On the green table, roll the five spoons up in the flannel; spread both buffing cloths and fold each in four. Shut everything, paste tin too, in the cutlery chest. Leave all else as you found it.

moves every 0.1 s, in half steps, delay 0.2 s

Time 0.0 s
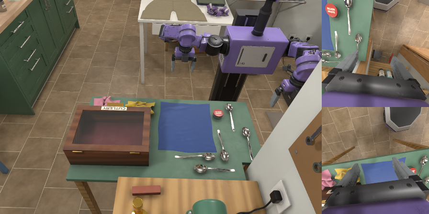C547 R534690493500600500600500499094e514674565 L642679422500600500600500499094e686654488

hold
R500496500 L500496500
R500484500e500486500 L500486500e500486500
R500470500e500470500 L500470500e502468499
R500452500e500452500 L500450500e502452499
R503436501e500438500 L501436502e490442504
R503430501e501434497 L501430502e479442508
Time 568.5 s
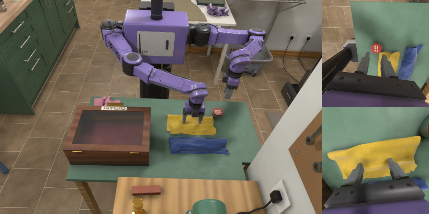C547 R546728435500600500600500500071e470664469 L589695453500600500482500402033e631655524

hold
hold
hold
R500500500500498500497
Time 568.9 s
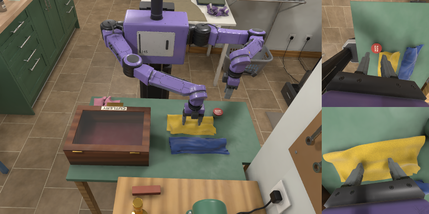C547 R546730435500600500600500500071e470666469 L589695453500600500482500402033e631655524

R500500500500498500496
hold
R500500500500500500503
hold
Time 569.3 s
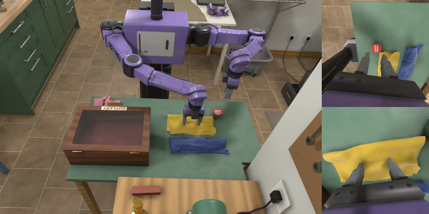C547 R546730434500600500600500501067e471666469 L589695453500600500482500402033e631655524

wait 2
R498502501
R498504501
R498508501
R500508500
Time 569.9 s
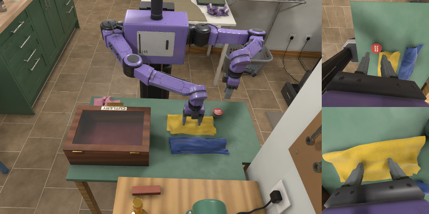C547 R546730435500600500600500501070e471666469 L589695453500600500482500402033e631655524

R500508500
R500508500500500500493
R500508500
R500508500
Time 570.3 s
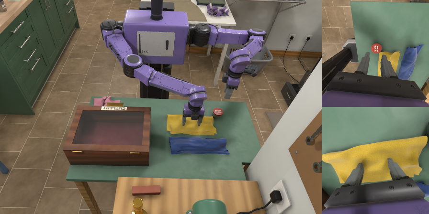C547 R547732435500600500600500501063e471666469 L589695453500600500482500402033e631655524

hold
R500508500500500500496
R500506500
R500506500500500500493
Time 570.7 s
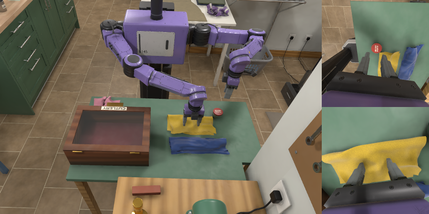C547 R547732435500600500600500501060e471666469 L589695454500600500482500402033e631655524

hold
R497506499500500500495
hold
R499506498500500500495
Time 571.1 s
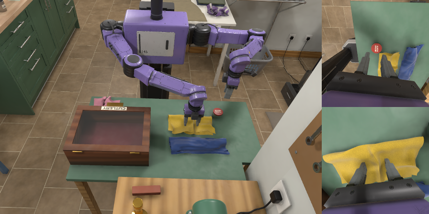C547 R547732435500600500600500501048e471666469 L589695454500600500482500402033e631655524

hold
R500506500500500500494
hold
R500506500500500500495
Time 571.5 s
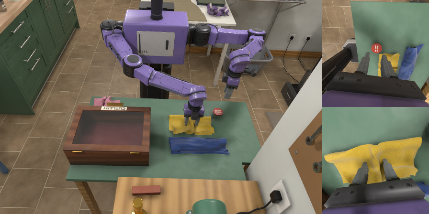C547 R546732435500600500600500501038e471666469 L589695454500600500482500402033e631655524

hold
R500506500500500500494
hold
R500506500500500500494
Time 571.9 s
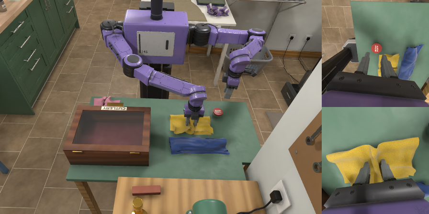C547 R547732435500600500600500501028e471666469 L589695454500600500482500402033e631655524

hold
R497506499500500500495
hold
R497506499500500500493
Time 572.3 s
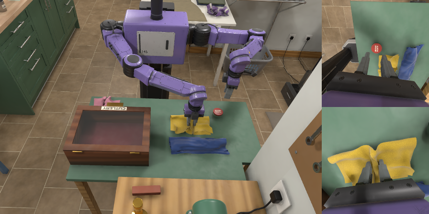C547 R547732435500600500600500501019e471666469 L589695454500600500482500402033e631655524

hold
R499506498500500500495
hold
R499506498501502502494
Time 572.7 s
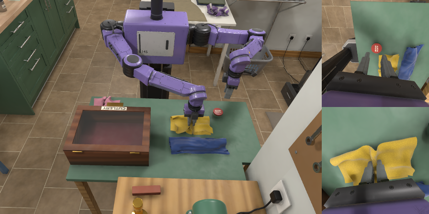C547 R547732435501600499600499501012e470666469 L589695454500600500482500402033e631655524

R497506499501502502494
R497506499501500502495
R497506499500500500495
R497508499500500500495
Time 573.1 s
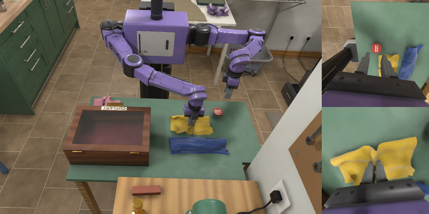C547 R547732435500600500600500501011e471666469 L589695454500600500482500402033e631655524

hold
hold
R497496499
R497482499
R497462502
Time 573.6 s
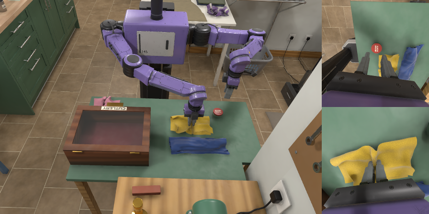C547 R547732435500600500600500501011e470666469 L589695454500600500482500402033e631655524

R496444505
R494432509
R493428512501500502500e487468491
R491426515
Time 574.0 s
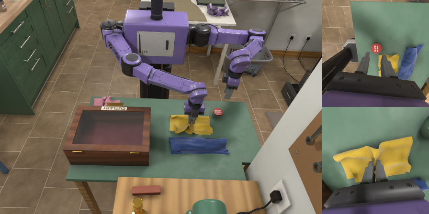C547 R546725435500600500600500500010e469662468 L589695453500600500482500402033e631655524

R487426520
R482426528
R478428536
R472438542e460464485
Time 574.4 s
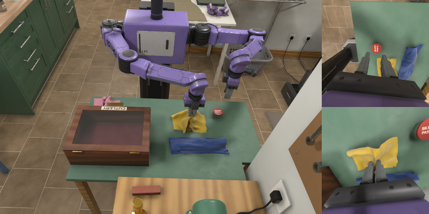C547 R544713438500600500600500501010e465656466 L589695453500600501482500402033e631655524

R470450545
R467466549
R464476551
R460484556
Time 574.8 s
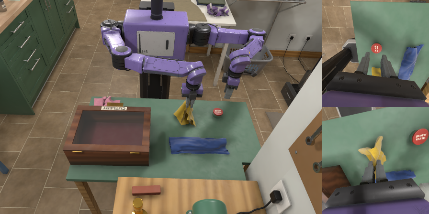C547 R540704445500600500600500501010e458650463 L589695454500600501482500402033e631655524

R457490558e449484490
R457492558e450486492
R460496556e455492493
R465498549e466490495
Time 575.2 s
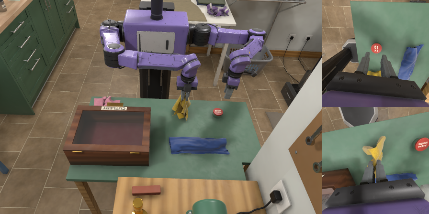C547 R534702453500600500600500501010e450647462 L589695454500600501482500402033e631655524

R473500539e475492497
R483500525e483494499
Re493498500
R496500505
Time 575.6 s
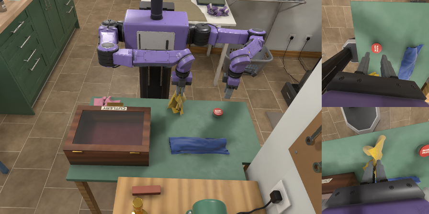C547 R529701460500600500600500500010e445645461 L589695454500600501482500402033e631655524

hold
hold
hold
hold
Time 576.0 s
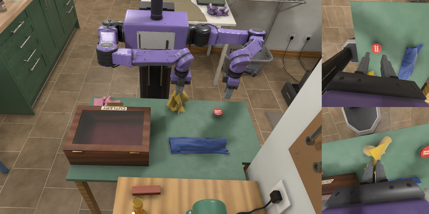C547 R528701461500600500600500500010e445645461 L589695453500600501482500402033e631655524

hold
hold
R499494487
R494490473
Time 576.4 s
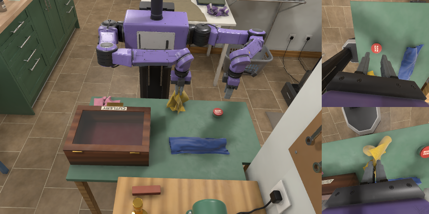C547 R528701461500600500600500500010e445645461 L589695453500600500482500402033e631655524

R489486453
R482486442e485504498
R477490448499502498500
R470498464498502494500
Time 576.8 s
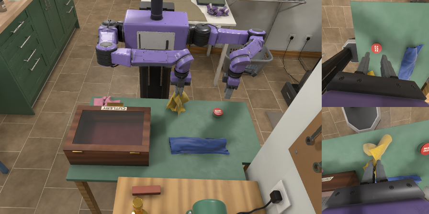C547 R527700455500600500600500501010e444645461 L589695454500600500482500402033e631655524

R464514485499500491500
R458530498500500488500
R453546508500500486500e422544497
R446556513500500486500e417556500
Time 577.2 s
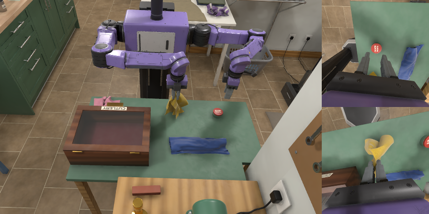C547 R522701451504600500600496500010e437647460 L589695453500600500482500402033e631655524

R446558516502500485500e415560504
R444554517500500486500e415554512
R444548517500500486500e412552518
R444544519500500486500
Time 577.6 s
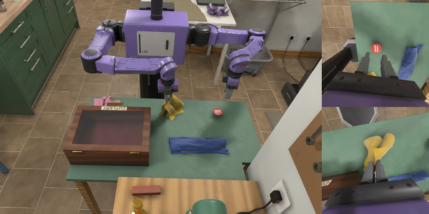C547 R514710453512599500599488500010e424656461 L589695453500600501482500402033e631655524

R442540518500500486500
R441538519500500486500
R441536519500500486500
R439532520502500485500e416542547
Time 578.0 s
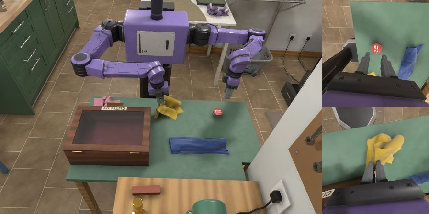C547 R505716455520598500598480500010e410663465 L589695453500600500482500402033e631655524

R438530518500500486500
R437528516500500486500
R437526516500500486500
R435526518501500487500
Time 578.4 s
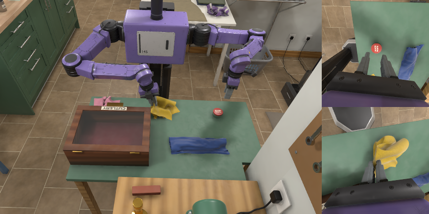C547 R495721458529596500596471500010e397669472 L589695453500600501482500402033e631655524

R434524516500500488500
R433522514500500488500e425512576
R433520514500500488500e433510578
R431518515501500490500
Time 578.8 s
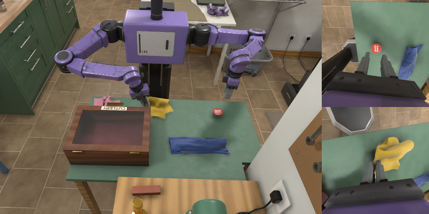C547 R485725460536593500593464500010e384671483 L589695453500600500482500402033e631655524

R435516513500500493500
R440514510501500494500
R452510507500500496500
R463508505
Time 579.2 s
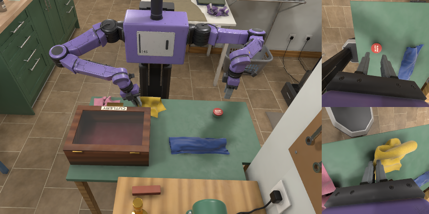C547 R475728463540591500591460500010e375671495 L589695454500600500482500402033e631655524

R476504503501500497500
hold
hold
hold
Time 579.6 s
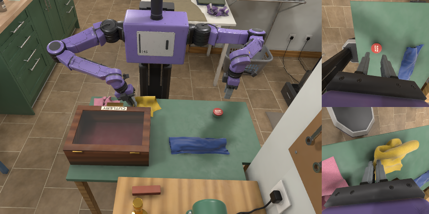C547 R470729463542591500591458500010e372670500 L589695454500600500482500402033e631655524

hold
R500500500500500500523
hold
hold
hold
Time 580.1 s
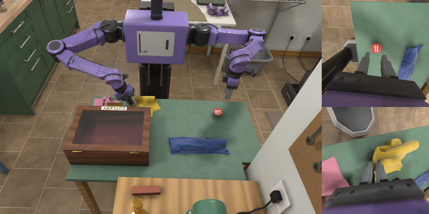C547 R470729463542591500591458500033e372670500 L589695453500600500482500402033e631655524

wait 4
R496494500499500503500 L487500501500502500500
R491486501 L469502500499508498500
R486476500500500507500 L446506501499514498500
R485468498499500510500 L428508503499520498500
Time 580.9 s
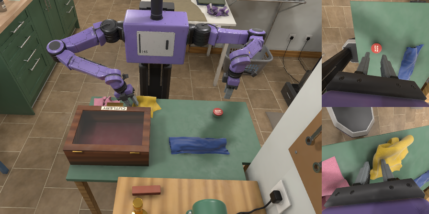C547 R470729463542591500591458500033e372669500 L588695454500600500482500402033e631655523

R485462498499500513500 L414510503500524500500
R489458498500500514500 L407510502500526500500
R494458499501500516500e511490476 L402512503500532500500
R501456497500500519500 L400514502500536500500
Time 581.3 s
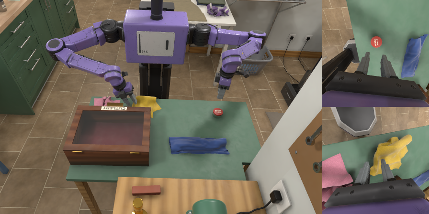C547 R467724463537593500593463500033e372666500 L577696454501600500471500404033e630655515

R506456494500500519500 L396516504501540502500
R511458491500500519500 L396516504501540502500e468510416
R514460489500500519500 L399516505501540502500e461514416
R519462488501500521500 L401516504498540501500
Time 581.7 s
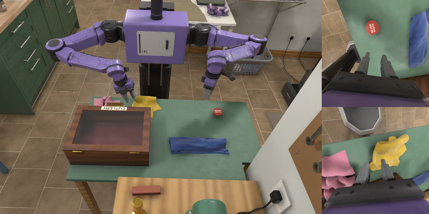C547 R467717462528596500596472500033e375664494 L561699454501600500453501412033e626655503

R520468487500500519500 L406518505498542501500
R523474488500500519500 L411518505498542501500
R525480487499500517500 L419518507501542502500
R528484484499500517500 L423518509501544502500
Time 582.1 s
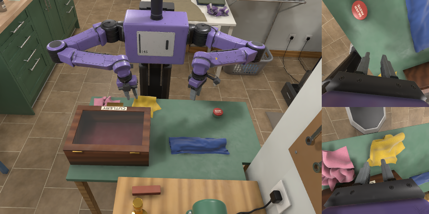C547 R470711461518598500598482500033e381660485 L545701455501600500435501424033e619657490

R533486484499500517500 L427518508501544502500e451522446
R536488482501500516500 L433518510498544501500
R537490484500500514500 L442516509498542501500
R534492483500500512500 L449516509500538500500
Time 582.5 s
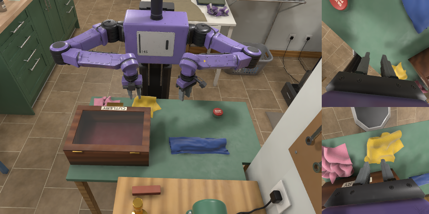C547 R474708458508600500600492500033e389656476 L533704456501600500419501442033e611660481

R529496486499500510500e544488469 L459512507500530500500
R522498490500500507500e535494477 L469510508500524500500
R515498493e522500486 L482506505
hold
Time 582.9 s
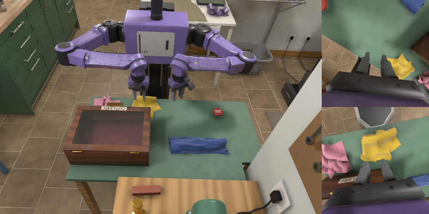C547 R480707456501600500600499500033e397654471 L525707457501600500409501459033e605662476

hold
hold
hold
R508508497 L504500500
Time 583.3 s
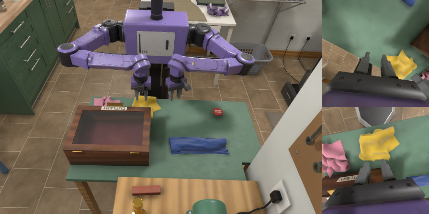C547 R481707455500600500600500500033e398654470 L524707457501600500407501463033e604663475

R515518493498500501504 L510500501501498502500
R524532489497500499500 L520498502501496502500
R531542485496500500504 L527498504501494502500
R536550482e534532483 L531498504501492502500e531504526
R538556481496500500500e536538482 L534500505500492500500e529504527
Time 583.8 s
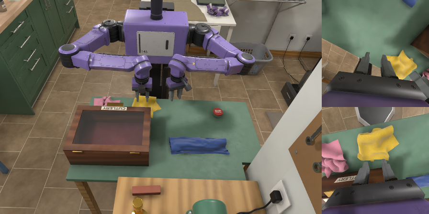C547 R483710454500600499600500500041e401656468 L525707457500600500407500462033e607662477

R539560482e535542485 L535500504500490500500e530502528
R535562485496500498500e533540488 L534500505500488500500e530498528
R531558485e530538491 L531500504500488500500e527500528
R526554488497500499500e525536494 L528500503500488500500
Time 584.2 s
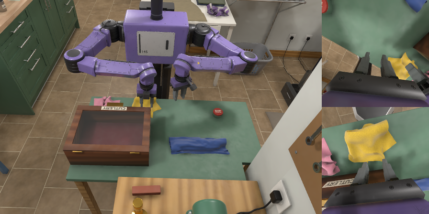C547 R489719451500600497600500500040e407662466 L531707458500600500409500458033e611663482

R520546490 L524500504
R515536493 L518500503500494500500
L511500502500496500500
R503510498 L506500501
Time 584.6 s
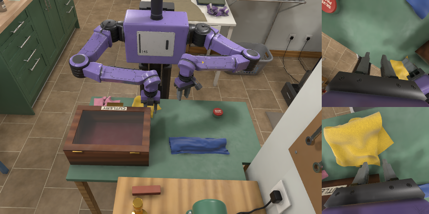C547 R493727449500600497600500500040e411666465 L535707459499600500412500453033e615663485

hold
R500502500
hold
hold
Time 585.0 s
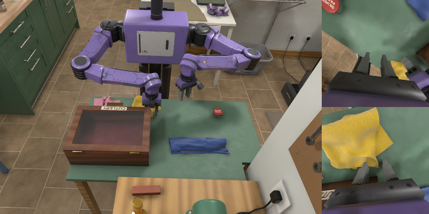C547 R494729449500600496600500500040e412667465 L536707459499600500413500451033e615663486

hold
R500502500
hold
R500504500
R500504500
R500504500
R498504501500500500497
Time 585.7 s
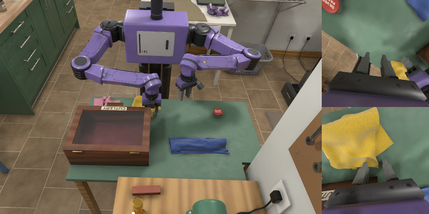C547 R494730449500600496600500500040e412667465 L536707459499600500413500451033e615662486

R496504500
R494504502500500500495
R493504500
R493504500500500500495
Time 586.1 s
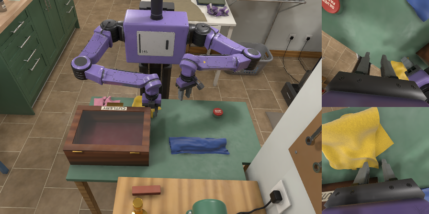C547 R494731449500600496600500500032e411668465 L536707459499600500413500451033e615663486

R493504500
R493504500500500500494
R493504500
R493504500500500500496
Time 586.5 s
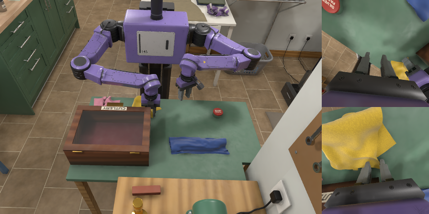C547 R493731449500600496600500500022e410668465 L536707459499600500413500451033e615662486

R491502501
R493502500500500500495
R490502499
R492502498500500500497
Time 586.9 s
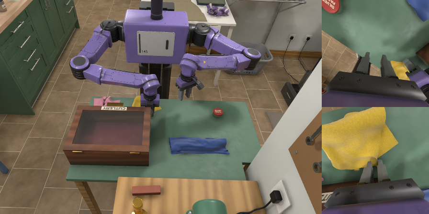C547 R492731449500600496600500500012e409668466 L536707459499600500413500451033e615663486

R492502498
R493504500500500500495
R493502500500500500495
R493502500
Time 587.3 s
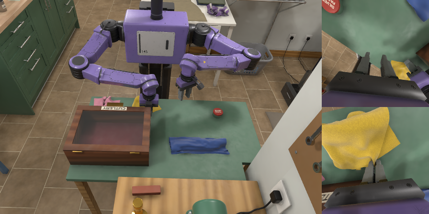C547 R490731449500600496600500500002e408668466 L536707459499600500413500451033e615663486

hold
hold
hold
hold
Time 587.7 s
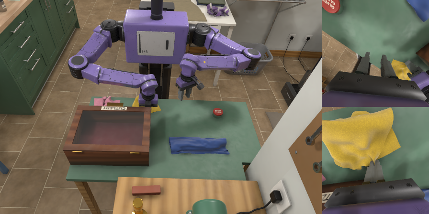C547 R490731449500600496600500500002e408667466 L536707459499600500413500451033e615663486

R496494500498500494500 L494500499
R490482504499500487500 L488502500
R483470506499500477500 L478504500
R475460509501498468500 L467508500
R467460512501498464500e412514559 L453512501499500498500
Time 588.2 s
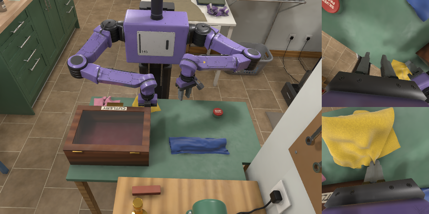C547 R489730449504600496600496500002e403667468 L535707459499600500413500451033e614663485

R460464516502498463500e405514570 L442518502
R452472518504500462500e405514582 L431524504
R451474519505500463500e411514587 L425530505
R454480517505500463500e419510589 L421536506
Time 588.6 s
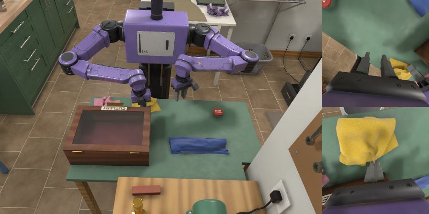C547 R484724451523597497597477501002e389669478 L528709459500600500413500451033e608664478

R463484516504500465500 L421540506
R476490511503500472500 L424546503e433534462
R488494508502500480500 L431548504e436538470
L440550503
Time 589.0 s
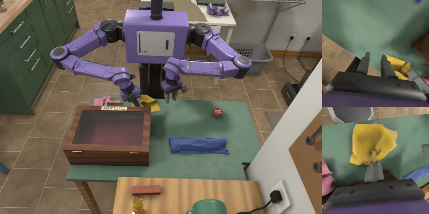C547 R477721454541591499591459500002e377670491 L516715459501600500413500451033e597667471

L449548502
L461542501
L471534502
L481520503
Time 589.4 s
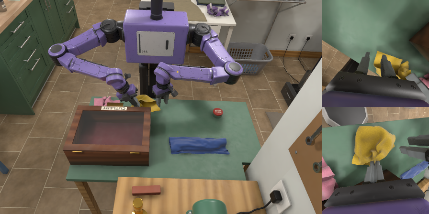C547 R476720454547588500588453500002e376671494 L506723460501600500413501451033e589673467

L491510501
hold
hold
hold
